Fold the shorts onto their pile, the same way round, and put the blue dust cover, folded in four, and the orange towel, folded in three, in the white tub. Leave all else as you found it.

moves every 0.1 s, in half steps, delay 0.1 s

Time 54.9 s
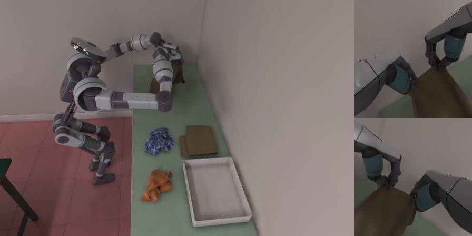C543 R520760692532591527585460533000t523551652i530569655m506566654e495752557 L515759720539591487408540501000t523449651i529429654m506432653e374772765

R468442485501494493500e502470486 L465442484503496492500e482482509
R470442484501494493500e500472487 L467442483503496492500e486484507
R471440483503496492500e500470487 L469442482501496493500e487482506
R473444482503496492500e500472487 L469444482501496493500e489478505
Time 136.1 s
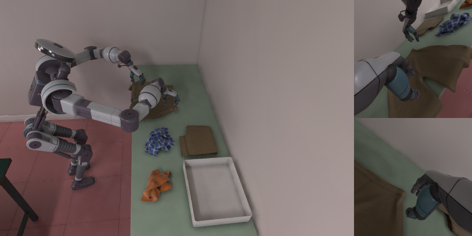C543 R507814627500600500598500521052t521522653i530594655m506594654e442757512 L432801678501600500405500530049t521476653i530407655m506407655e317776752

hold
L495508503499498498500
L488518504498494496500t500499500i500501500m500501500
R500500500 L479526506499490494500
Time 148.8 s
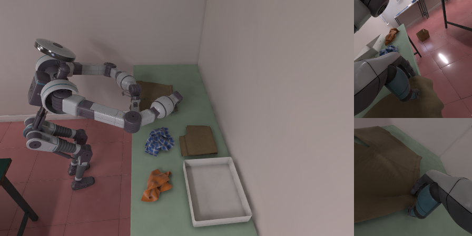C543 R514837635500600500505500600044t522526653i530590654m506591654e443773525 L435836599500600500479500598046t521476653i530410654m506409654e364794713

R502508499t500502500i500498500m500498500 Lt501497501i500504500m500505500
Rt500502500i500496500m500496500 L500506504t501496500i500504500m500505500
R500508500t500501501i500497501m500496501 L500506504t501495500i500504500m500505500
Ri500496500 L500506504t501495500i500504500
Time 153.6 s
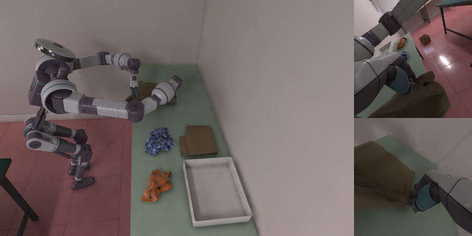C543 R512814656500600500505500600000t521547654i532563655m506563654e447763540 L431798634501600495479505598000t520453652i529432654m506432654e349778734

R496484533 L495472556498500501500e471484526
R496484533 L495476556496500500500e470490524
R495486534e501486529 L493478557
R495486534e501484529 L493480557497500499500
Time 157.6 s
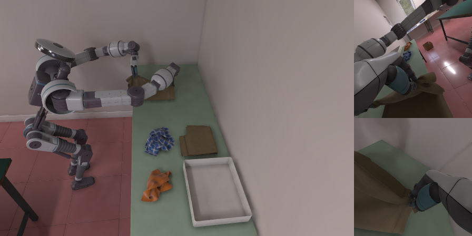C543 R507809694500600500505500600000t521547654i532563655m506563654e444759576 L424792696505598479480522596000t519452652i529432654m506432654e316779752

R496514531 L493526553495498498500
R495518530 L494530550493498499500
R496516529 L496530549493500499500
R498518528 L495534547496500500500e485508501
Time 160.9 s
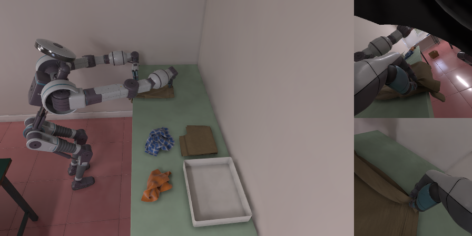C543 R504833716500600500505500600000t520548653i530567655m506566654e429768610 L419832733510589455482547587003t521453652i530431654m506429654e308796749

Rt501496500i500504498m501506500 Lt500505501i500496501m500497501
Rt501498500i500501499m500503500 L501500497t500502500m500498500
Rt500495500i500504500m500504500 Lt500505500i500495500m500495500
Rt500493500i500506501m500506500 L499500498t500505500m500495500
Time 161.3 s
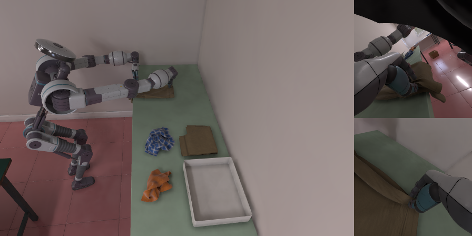C543 R504833716500600500505500600006t522545653i530571654m506572654e429768610 L419832733510589455482547587015t521460654i530424655m506424655e308796749

Rt500491500i500509500m500509500 L499500498
Rt500490500i500510500m500510500
hold
hold
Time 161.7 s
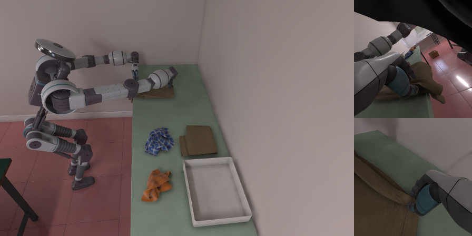C543 R504833716500600500505500600024t522536653i530580654m506581654e429768610 L419832732510589455482547587024t521464653i530420655m505420655e308796749

hold
R500486500500502500500t500498500i500501500m500501500 L499490507500496500500i500499500m500499500
R500470500500504500500i500501500m500501500 L497480517503494501500
R501452497500506500500t500496500i500504500m500504500 L495468525506490504500t500504500i500496500m500496500
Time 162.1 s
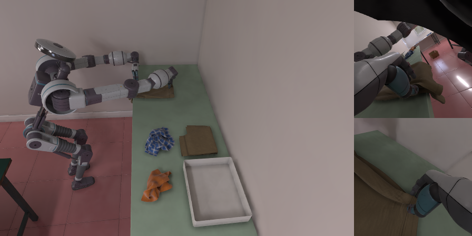C543 R504832716500600500506500600032t522532653i530584654m506584654e430768609 L419831733511589455481547586025t521465653i530420655m505419655e307796749

R499444498500510500500t500498500i500502500m500502500e521470471 L494460528509486504500t500501500i500499500m500499500
R498446496500514500500t500496500i500504500m500504500e524468454 L494458519509482504500t500503500i500497500m500497500
R493452495502518499500t500498500i500501500m500502500 L493460508509478504500t500501500i500499500m501500500
R487460487503522501500t500497500i500503500m500503500 L492464502509474504500t500504500i500496500m500496500
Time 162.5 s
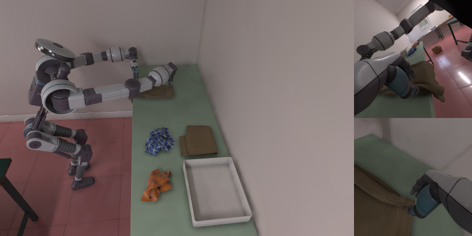C543 R504821716501600500513500599038t521529653i530587654m506588654e434762602 L418823738512591461471541586030t521467653i530417655m505417655e303791752

R483460479504522500500 L491462500509472504500t501501500i500500499m500499500
R476464474504522500500t500498500i500502500m500502500 L487464497507470505500t501503500i500497500m500497500e444470517
R469468469504522500500t500498500 L487466497507470505500t500501500i500499500m500499500e443468515
R464470464504522500500t500498500i500502500m500501500 L486468498507472505500t500504500i500496500m500496500e446468514
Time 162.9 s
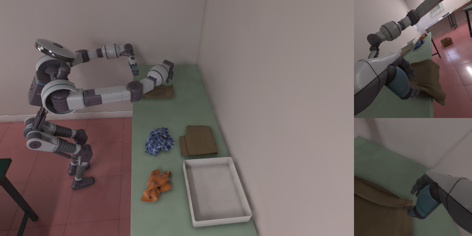C543 R501813712501600502530498596044t521526653i530590654m506591654e441757586 L416816739515594470452533581035t521469653i530415654m506414655e291786755

R461474462504522500500t500498500m500501500 L483472497507472505500t500501500i500499500m500499500
R458474461504522500500t500498500m500502500 L483472497507472505500t500504500i500496500m500497500
R454476458503522501500i500501500e511464432 L485472496507472505500t500501500i500499500m500499500
R454478458502522499500t500498500i500501500e507464438 L485474496507472505500t500504500i500496500m500496500
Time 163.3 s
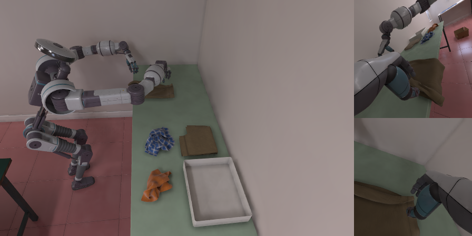C543 R492807704503600505545494589048t521524653i530592654m506592654e446750569 L413810739516597480434526570040t521472653i530412655m506411655e280779758

R453480459502522499500i500502500m500501500e505472448 L485478496507472505500t500501500i500499500m500499500
R452482462503522501500m500501500e504478453 L485482496507472505500t500504500i500497500m500497500
R453482463503520501500t500499500m500501500e502476459 L485482496506474504500t500501500i500499500m500499500
R450484463502520499500 L485482496503478501500t500503500i500498500m500498500
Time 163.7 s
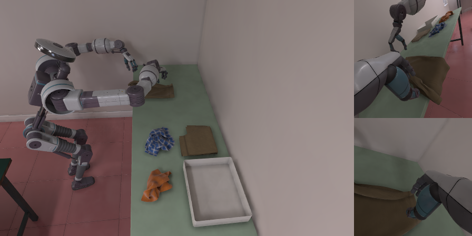C543 R482802695505600507559491580051t521522653i530594654m505594654e447744557 L410805738515598489419519556046t521475653i530409655m506408655e272773759

R444484461501520497500i500501500m500501500 L484484495500480500500t500501500i500499500
R440484461501520497500t501499500 L484484495500480500500t500502500i500498500m500498500
R437484460501522497500e498480474 L484486495500480500500i500499500m500499500
R433486460501522497500e498482479 L483486493500480500500t500502500i500499500m500499500
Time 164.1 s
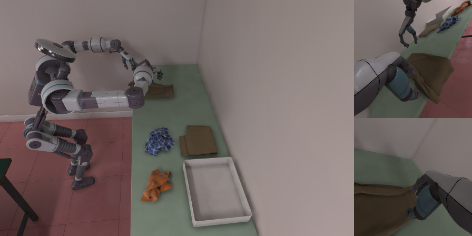C543 R470798687508599508571488570053t521522653i530595654m505595654e447740548 L407801738516598493411518542050t521477653i530407655m506406655e264769759

R428488460501520497500t500499500i500501500m500501500e498486483 L483488493500480500500
R425490457501520497500e498488487 L485488492500480500500i500499500m500499500
R424488455501520497500e497484495 L485488492500480500500
R426494459500518500500e499484498 L485492492500480500500t501501500i500499500m500499500
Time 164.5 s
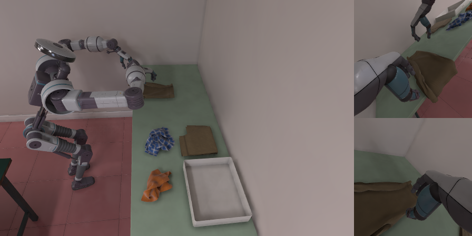C543 R455795678513599509580485557054t522521653i530596654m505596655e447737543 L403798736517598495406518527053t521479653i530406655m506405655e258766759

R433496464500516500500t500499500 L486492494500484500500
R446496473499514498500 L490494494500488500500
R461500479497510499500 L493500495500490500500
R479500490
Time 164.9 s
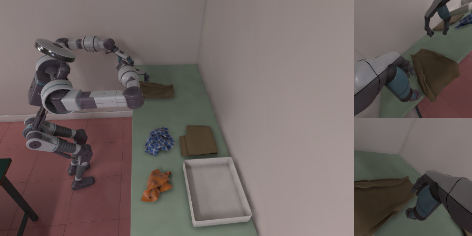C543 R441794670515598509587482547055t521520653i530596654m505596655e446735543 L400796735518598497403518515054t522479653i530405655m506404655e254764758

L498500501
hold
hold
R499500498 L507502496500506500500
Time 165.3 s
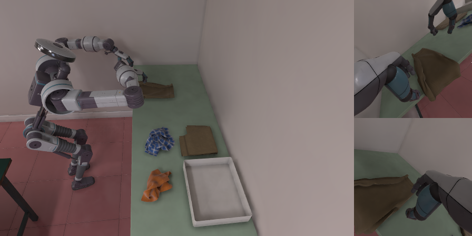C543 R438794669515598508588483545055t521520653i530596654m505596655e446735544 L400796735518598498403518513055t522479653i530405655m506404655e253763758

R497502495 L515506495501512502500
R497502490 L522512491502518504500
R498504487 L528514488502524504500
R496504484 L534516487501530502500
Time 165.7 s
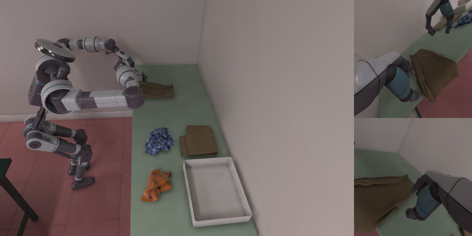C543 R438794668515599508588483545055t521520653i530596654m505596655e446735543 L402798733516599497404517521055t522479653i530405655m506404655e257765759

R495504482 L538520487501532502500
R496504484e501498484 L540522487502532504500
R496504484e498496487 L540522487502532504500t500499500m500501500
R495504485e500500487 L540520487504532503500
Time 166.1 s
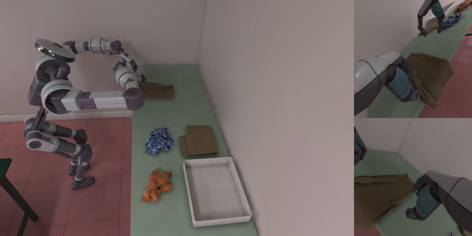C543 R437795664515599508588483545055t521520653i530596654m505596655e446736540 L410802730513599494411514543055t522479653i530405655m506404655e270771759

R495504485e498500487 L538522487504532503500i500501500e574518496
R495504485 L539522489502534504500e573516495
R493502486 L541524488502534504500
R494504487 L541526488503532505500
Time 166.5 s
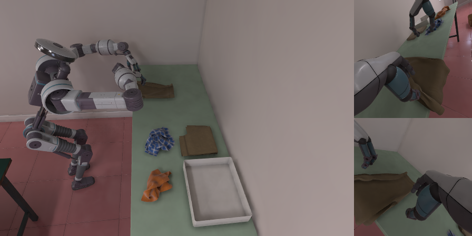C543 R436796661515598508588483545055t521520653i530596654m505596655e446735537 L418806728510599493424512564053t522479653i530405655m506405655e285776759

R494504487 L541524488504532504500m500501500
R494506487 L544522489504532503500
R494506487 L546522488504532503500
R495506489 L550524488505532502500
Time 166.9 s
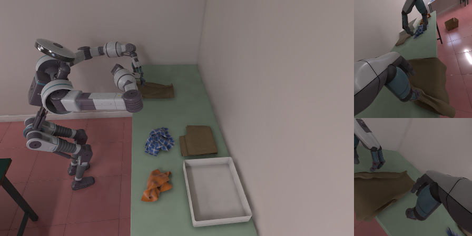C543 R434797658515599508588483545055t521520653i530596654m505596655e446736535 L427812725505600493442509581053t522479653i530406655m506406655e303780755

R494506492 L553524489505532502500
R494506492 L555524488505532502500t500499500i500501500e589496469
R493506490 L553524489507532501500
R490506489 L548526489507532501500
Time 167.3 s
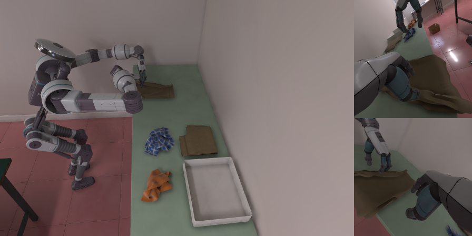C543 R433798656515599508588483545055t521520653i530596654m505596655e446737533 L438817723502600495464505593052t522479653i530406655m506406655e322781749

R490504489 L540530491505532502500m500501500
R490504489 L530534492505532502500
R489502487 L520536495505532502500
R488502486e498492492 L512540496504526500500
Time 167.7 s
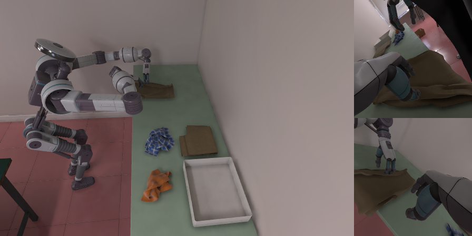C543 R431799654515599508588483545055t521520653i530596654m505596655e446738532 L447824721500600498488502599051t522478653i530406655m506407655e338781741

R488500486 L504544498503518501500e521506483
R489498487 L499542498503512501500
R491498491 L500530500502508499500
R496502493 L499520498
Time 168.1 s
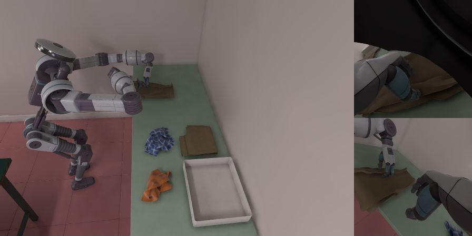C543 R428799651515598508587483545055t521520653i530596654m505596655e445736530 L448832720500600500503500600051t522478653i530406655m506407655e344782736

hold
L500500500500500500500t499499500
hold
hold
R500500500 Lt500499500m500501500
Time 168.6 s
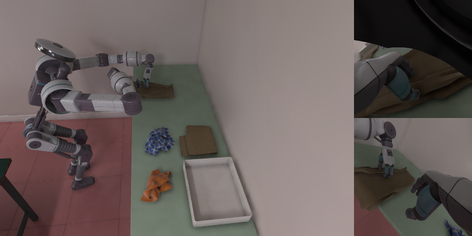C543 R428799650515599508588483545055t521520653i530596654m505596655e445737529 L448835720500600500505500600050t521477653i530406655m506407655e345783736

L501500502t500496500i500504500m500503500
Lt500493499i500505499m500503499
Lt501486498i500509499m500505499
Lt501485497i500509498m500506498
Lt501483496i500511498m500507499
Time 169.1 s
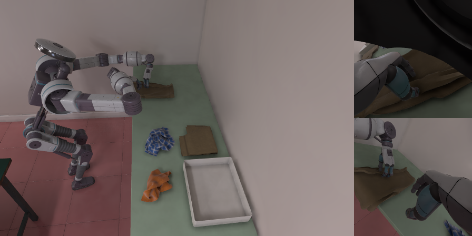C543 R428799650515599508588483545055t521520653i530596654m505596655e445737529 L448835720500600500505500600034t522467652i530414654m506412654e345783736

L499500503m500506499
Lt501489498i500508499m500506500
Lt500494499
L501502502t500494499i499505499m500505499
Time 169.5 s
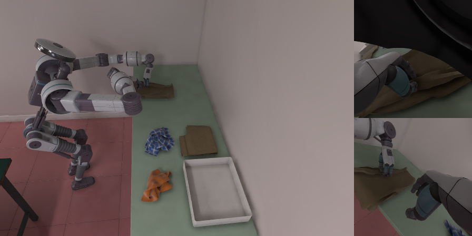C543 R428799650515599508588483545055t521520653i530596654m505596655e445737529 L448835721500600500505500600009t523452649i530425652m506420653e345783736

Li500504500m500505500
Lt500501501i500501501m500503500
Lt499504502i500499501m500501501
L499500503t500502501i500501500m500501500
Lt500501501i500501500
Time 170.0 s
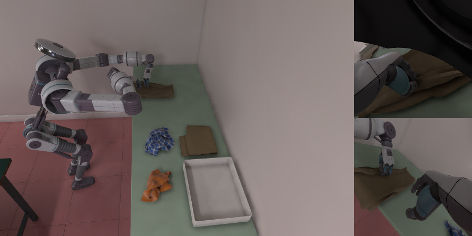C543 R428799650515599508588483545055t521520653i530596654m505596655e445737529 L448835721500600500505500600005t523451650i530428653m506424653e345783736

Lt500494499i500505499m500503499
L501500502t501491497i500506498m500504499
Lt501487496i500508498m500506499
L499500503t501487495i500509497
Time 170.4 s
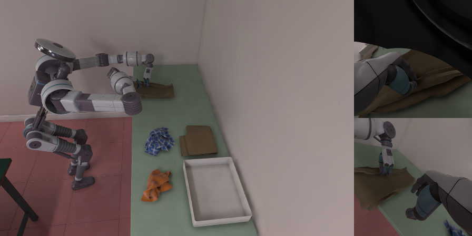C543 R428799650515599508588483545055t521520653i530596654m505596655e445737529 L448835721500600500505500600001t522450650i530430652m506427652e345783736

Lt501487495i499510497m500504499
Lt501486495i499511496m500504499
L501502502
Lt502485494i500512496
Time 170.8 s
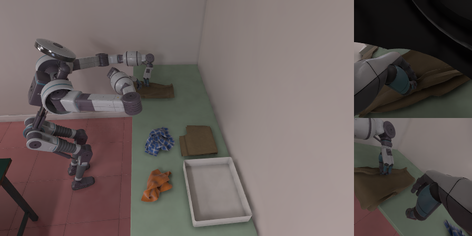C543 R428799650515599508588483545055t521520653i530596654m505596655e445737529 L448835722500600500505500600000t522449650i529430653m506431652e345783736

Lm501503499
L500500500t502485494
Lt502484494i499513496
Lm500503499
hold
Lt502483494i500513495m500504499
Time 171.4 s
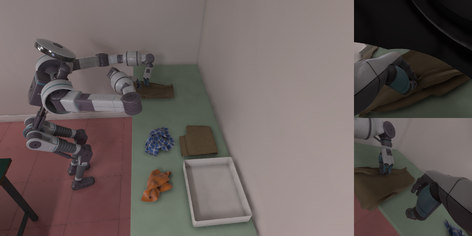C543 R428799650515599508588483545055t521520653i530596654m505596655e445737529 L448835722500600500505500600000t522449651i530430654m506433652e345783736

hold
Li500514495
Lt502482493m500505498
hold
Li499515494
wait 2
L501494502497500499500
L500484504496498500500
L500476509491498500500
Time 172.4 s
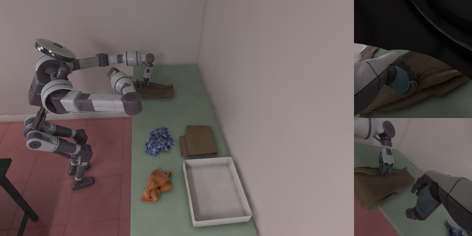C543 R428799650515599508588483545055t521520653i530596654m505596655e445737529 L448834722500600499505501600000t522449651i531430654m506434652e345783736

L498470514487496500500
L499474521485494501500
L498482528482494500500
L498492532478492500500
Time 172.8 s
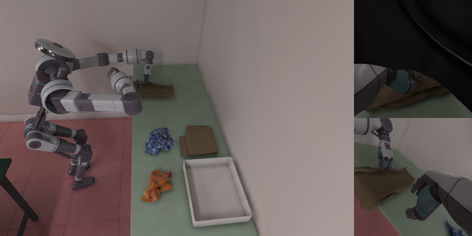C543 R428799650515599508588483545055t521520653i530596654m505596655e445737529 L448828725500599489501511599000t522449651i531430654m506434652e345782736

L498498537478492500500
L500506536479492499500
L500514531482492500500
L499520525487494500500
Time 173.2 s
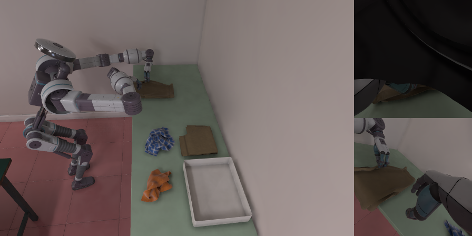C543 R428799650515599508588483545055t521520653i530596654m505596655e445737529 L448828732502596473496527596000t522449651i531430654m506434652e347783734

L502518517488496499500
L500514509
hold
hold
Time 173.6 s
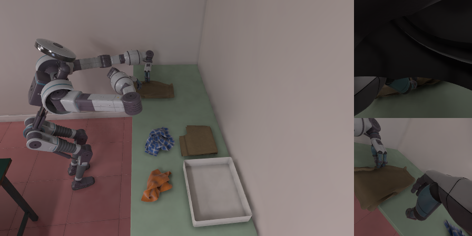C543 R428799650515599508588483545055t521520653i530596654m505596655e445737529 L448831735503594466493534594000t522449651i531430654m506434652e351784731

hold
L501500502500500500500i498514495
Lt501490497i498509497m500501500
L499500503t500502500i499500499m500495501
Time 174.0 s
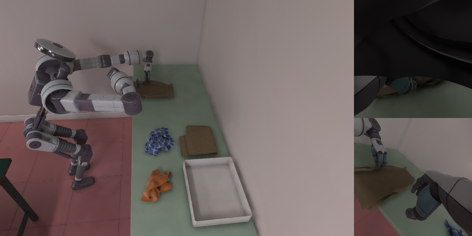C543 R428799650515599508588483545055t521520653i530596654m505596655e445737529 L448831735503594466493534594000t522449651i530430654m506434652e351784731

L499500503t500507502i500498500m500494502
L499500503t499511502i500494501m500491502
L501500502t499508502i500496501m500496501
L501500502t500506500i500495500m500495500
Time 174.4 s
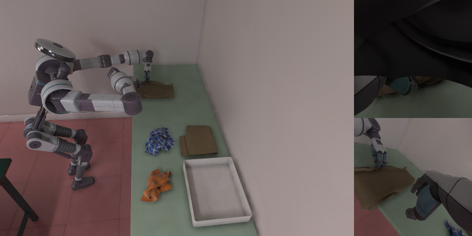C543 R428799650515599508588483545055t521520653i530596654m505596655e445737529 L448832736503594466493534594011t521457653i530426655m506426655e351783731

Lt500506500i500494500m500494500
L498500501t500506500
Lt500504500m500497500
hold
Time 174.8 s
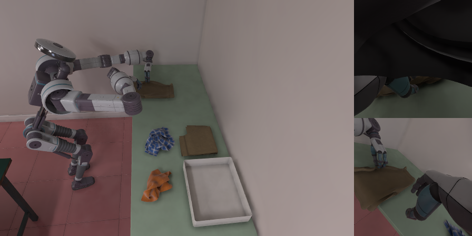C543 R428799650515599508588483545055t521520653i530596654m505596655e445737529 L448831736503594466494534594023t521464653i530420655m506420655e351783731

hold
L501498502t500499500
L501488502503496501500t500501500i500498500m500499500
L499476503504492500500i500499500e472492525
L495462503507488501500t500504500i500497500m500497500
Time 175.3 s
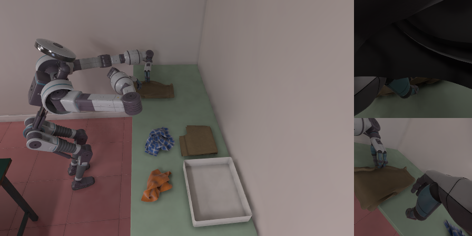C543 R428799650515599508588483545055t521520653i530596654m505596655e445737529 L448831736503594467492533594025t521465653i530419655m506419655e351783731

L492454502508484503500t500501500i500499500m500499500
L489462501508478503500t500504500i500496500m500496500
L488474499507474501500
L484484495504472500500
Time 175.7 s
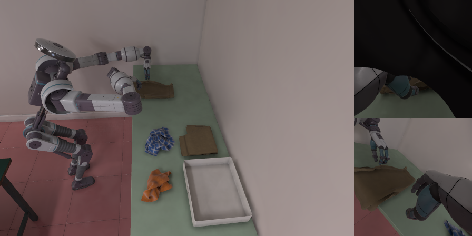C543 R428799650515599508588483545055t521520653i530596654m505596655e445737529 L446822737505596474481527594030t521467653i530417655m506417655e340782739

L479488490500470500500t501500500
L475492486500468500500t501500500
L472494480500468500500e414510534
L469494478500468500500e413504532
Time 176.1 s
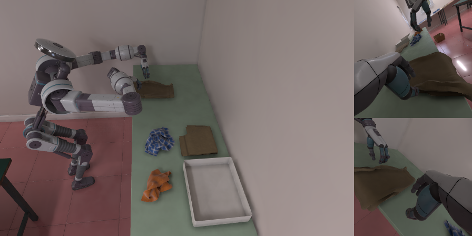C543 R428799650515599508588483545055t521520653i530596654m505596655e445737529 L443820735509597478460523589035t521470653i530414655m506414655e324785747

L468494476500468500500t500501500i500499500m500499500
L465494475500468500500
L465496475500468500500
L465498475500468500500
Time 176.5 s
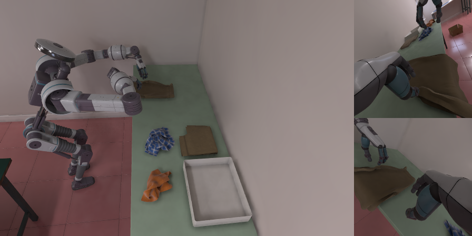C543 R428799650515599508588483545055t521520653i530596654m505596655e445737529 L436818730513598483440522577036t521470653i530414655m506413655e306785753

L466500472500470500500
L467498474500470500500
L470500477500470500500e441478512
L471500479500470500500
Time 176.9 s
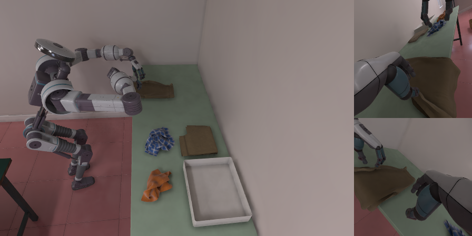C543 R428799650515599508588483545055t521520653i530596654m505596655e445737529 L429818725516598487423521561037t521470653i530413655m506413655e291783756

L471502479500468500500
L471506479500468500500
L473510478500470500500
L473514478498470501500
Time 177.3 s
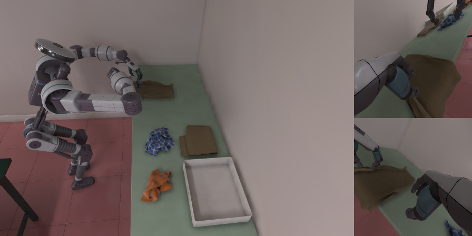C543 R428799650515599508588483545055t521520653i530596654m505596655e445737529 L423818720519598492411520541037t521470653i530413655m506413655e280779758

L473516478498470501500
L474518479500468500500
L477520480500468500500
L480522483500470500500
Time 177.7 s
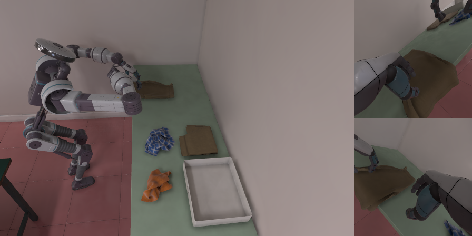C543 R428799650515599508588483545055t521520653i530596654m505596655e445737529 L417822716520598496404520519037t521470653i530413655m506413655e272778758

L484524490500472500500
L487532500500478500500
L487540509500486500500
L488540521e486498498
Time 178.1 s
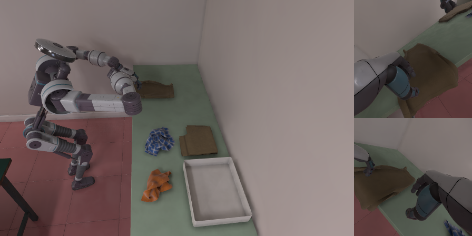C543 R428799650515599508588483545055t521520653i530596654m505596655e445737529 L414827714521598500402521499037t521470653i530413655m506413655e269782757

L490534534
L493518544
L492508551
L494500555
